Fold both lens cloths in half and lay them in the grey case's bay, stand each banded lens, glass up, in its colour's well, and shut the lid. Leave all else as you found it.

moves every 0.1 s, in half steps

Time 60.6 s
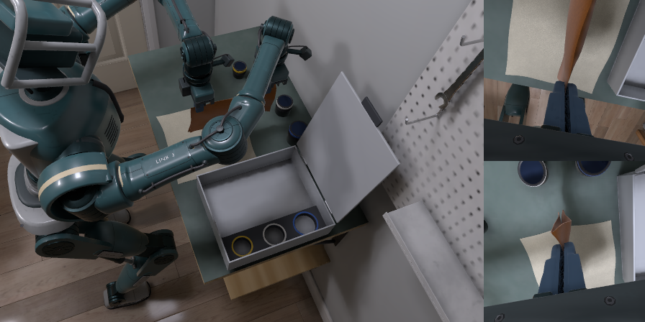C560 R534727437500600500535500406003e503683370 L487725420500600500535500406003e456675488

B500462501
B500462500
R502500501 B500465500
B500467500
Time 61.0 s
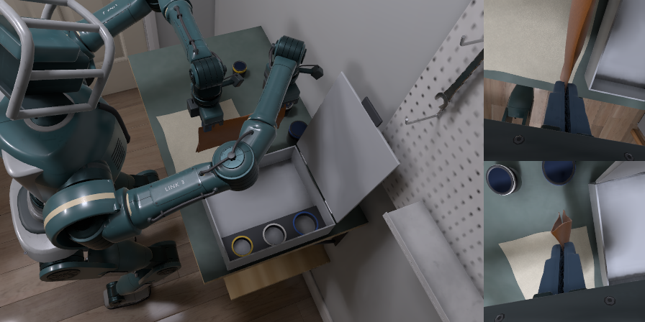C560 R540727421500600500535500406003e509683355 L493725403500600500535500406003e461675473

B500469500
B500470500
B500473501
B500477501
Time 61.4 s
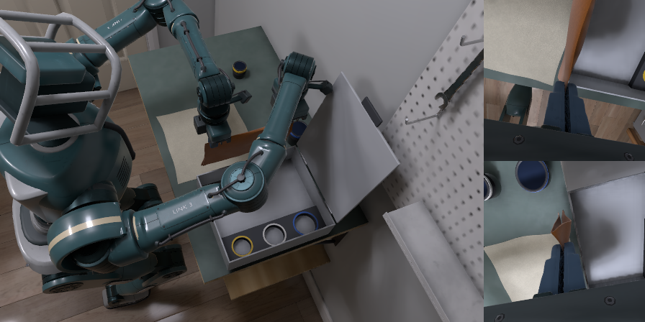C560 R544727409500600500535500406003e513683343 L497725392500600500535500406003e465675461

B500481500
B500484500
B500488500
B500492500
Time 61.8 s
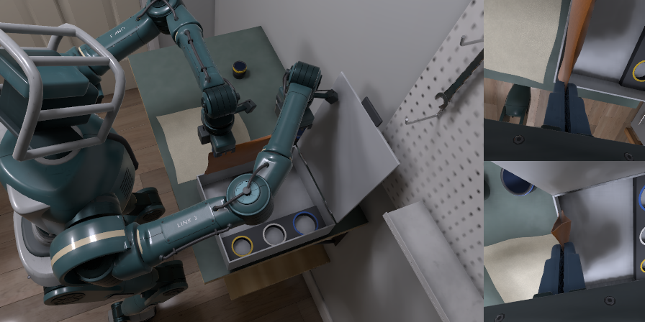C560 R547727403500600500535500406003e516683336 L499725386500600500535500406003e468675454

hold
hold
hold
hold
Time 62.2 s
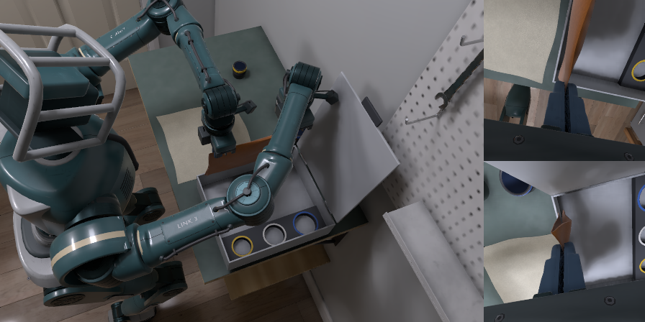C560 R547727403500600500535500406003e516683336 L500725386500600500535500406003e468675453

hold
hold
hold
R500522500 L501522498
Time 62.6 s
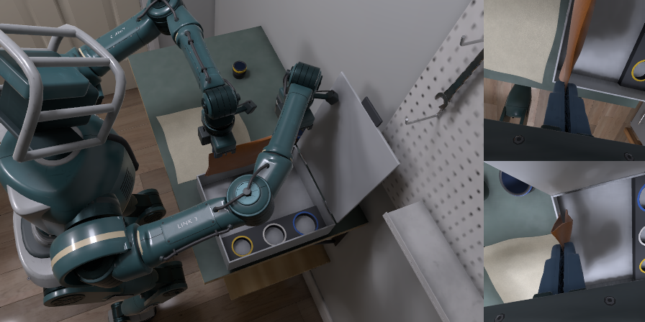C560 R547727403500600500535500406003e516683336 L500726385500600500535500406003e468675453

R501546498 L501546498
R501562496 L501562496
R501566496 L501566496
R503562493 L503564493
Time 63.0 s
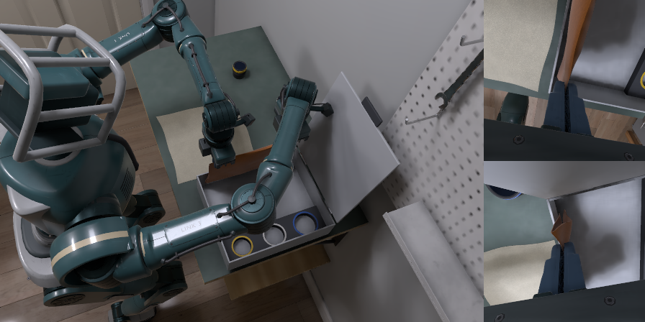C560 R547740402500600500535500407003e518688334 L500739385500600500535500406003e470681454

R506558485 L506558485
R512548470 L510548470
R517538457 L515538457
R519536452 L519536452e523512453
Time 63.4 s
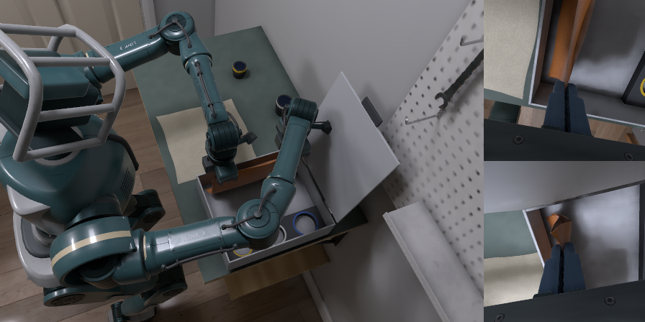C560 R549750395500600500535500407003e521693327 L502749377500600500535500406003e475686448

R519536452 L519536452
R518538455 L518538455
R518540455 L518540455
R518540455 L517540457
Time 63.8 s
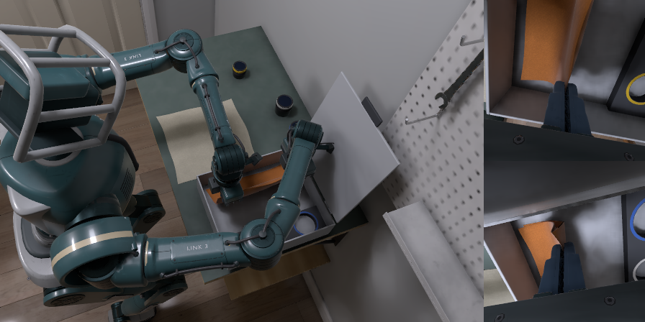C560 R553759385500600500536500407003e522698318 L506757368499600500535500406003e479691438

R517540457500502500500 L515540457
R514538465 L515538463
R512532470 L512532470
R510530474 L510530474
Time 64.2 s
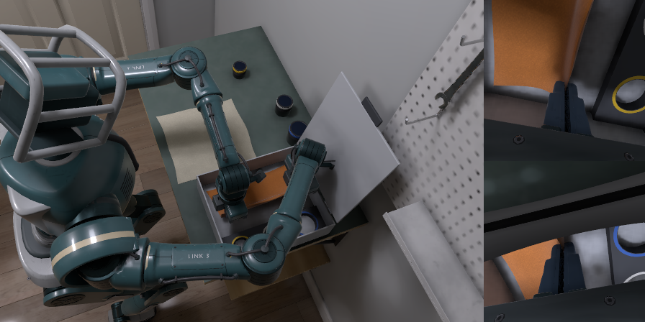C560 R556766378500600500535500406003e523701312 L509765360499600500535500406003e481696429

R510528476 L510528476
R509528478 L509528478
R508526480 L508526480
R505516487 L504516489
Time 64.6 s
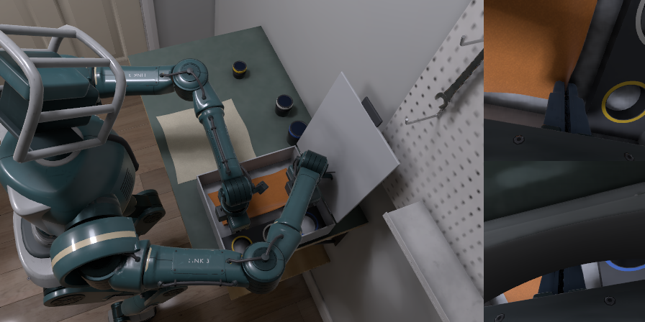C560 R558772373500600500535500406003e523704309 L511771355499600500535500406003e482700423

R501506496 L500506496
hold
hold
R500500500500500500520 L500498500500500500520
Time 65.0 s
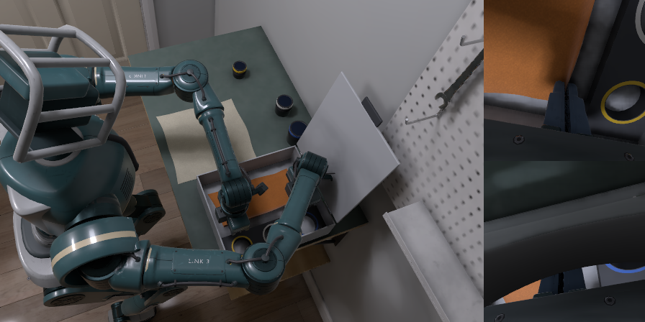C560 R558772373500600500535500406004e523705308 L511771355500600500535500406003e482701423

R500498500
R501494498 L500496500
R501492498 L501494498
R501486496 L502486494
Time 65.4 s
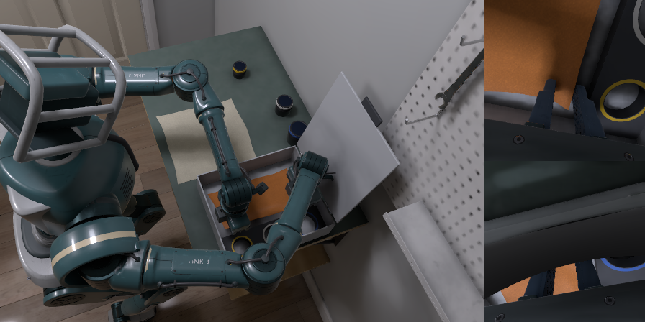C560 R558771373500600500535500406023e523704308 L511770355500600500535500406023e482700423

R503476493 L503476493e500484496
R502458494 L501458496e499470497
R500440500 L500440500
R492428510 L492428510
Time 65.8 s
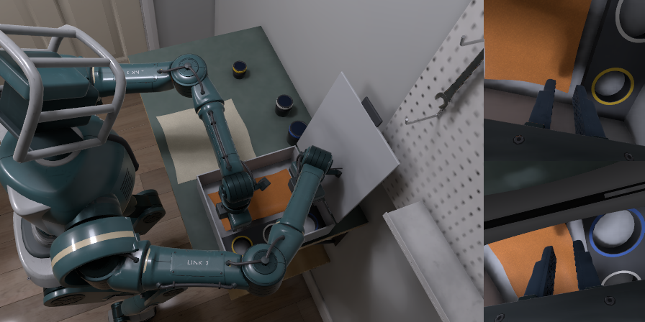C560 R558761372500600500535500406023e523700306 L511760354500600500535500406023e482695422

R483422521500500500503 L485422522500500500503
R468440537 L470440538
R458458552500500500506e497472533 L459458555500502500506
R447478567e498482549 L446478571
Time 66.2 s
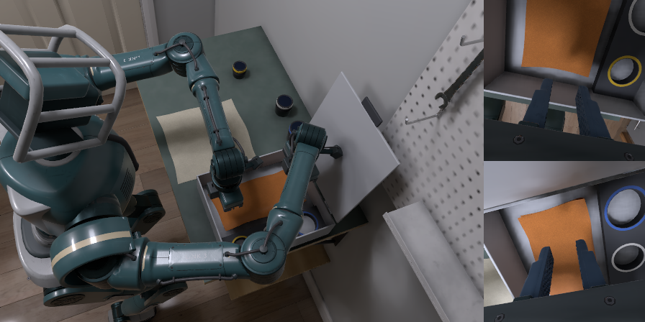C560 R551749381500600500535500406029e522693311 L504748364501600500534500406030e480688432

R439492579500502500504e496490559 L435490582500502500503
R433500583 L431500587
R433500583500502500504 L433502587499500502504
R434500584 L433502587e449496590
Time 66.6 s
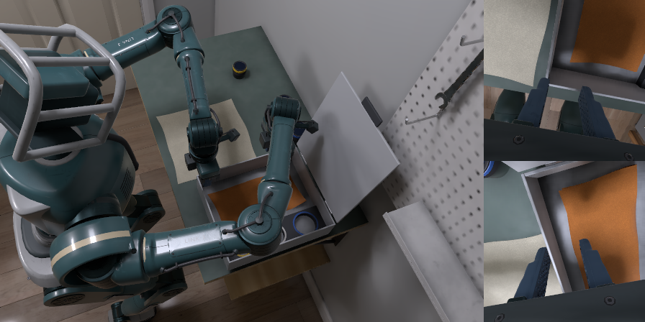C560 R537749399500600500533500406037e521692324 L490747382501600499534499406037e472686453

R434502584500500500503 L430502589501502503503e441494589
R437510583500500500500 L433510587e436500584
R442520580 L441520584
R452530571500502500500 L453532576
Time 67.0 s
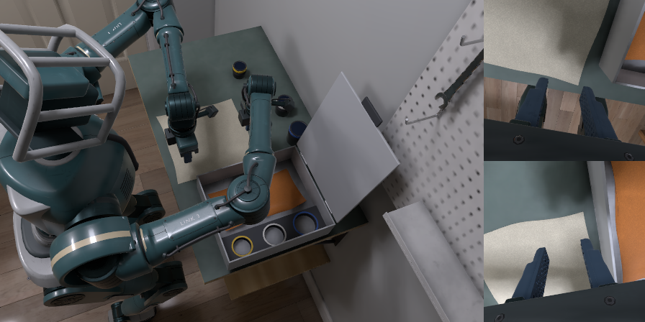C560 R524751417500600500533500406040e516693341 L477750401501600500533499406040e459686471

R461540566 L460542568
R469550561 L467552562
R475558559 L474558561
R480556550 L479554552
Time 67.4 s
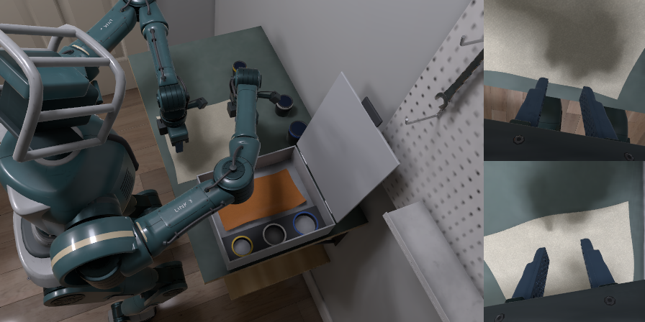C560 R518763430500600499533499405040e509699355 L470761414500600500533500406040e446693483

R484546541 L484546541500502500500
R491526522 L490526524
R497510507 L496510509
hold
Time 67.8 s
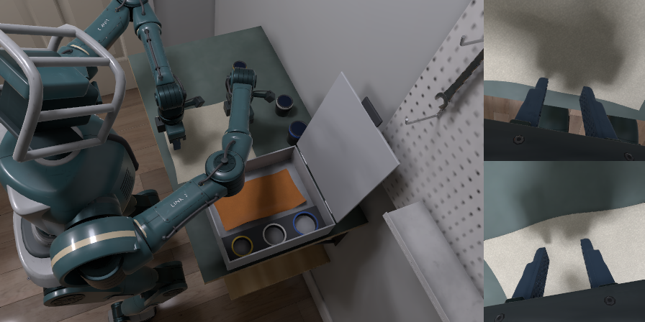C560 R516767434500600500533500406040e504704361 L469766418500600500532500405040e440697487

hold
R500502500 L500502500
R500512500 L501512498
R501526503 L501526498500498500500
